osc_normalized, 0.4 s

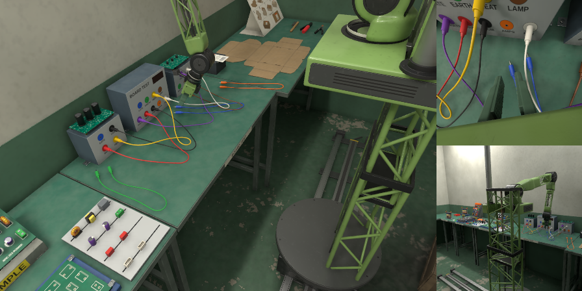R 769 12 60, 46 20 -87, 40 -92 0, 22. Base. Camera 35 919 790, 39 -65 -65, -88 -48 -5

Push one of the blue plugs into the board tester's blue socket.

[0.040, 0.018, -0.203, -0.001, 0.006, 0.047, 0.57, 0.000, 0.000, 0.000]
